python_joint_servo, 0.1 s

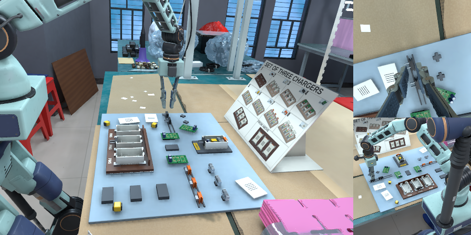R joints -16 56 27 80 -29 51 -38, 526 312 72, 0 0 -100, 100 -3 0, 20. Torso joints 349. Base. Camera 290 -722 489, 24 88 -41, 97 -23 8
arm.servo_j([-0.274, 0.977, 0.465, 1.396, -0.502, 0.891, -0.656])
arm.gripper.move(0.020)
torso.move(0.349)
base.move(0.000, 0.000, 0.000)

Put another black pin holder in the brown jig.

arm.servo_j([-0.274, 0.979, 0.462, 1.402, -0.505, 0.879, -0.653])
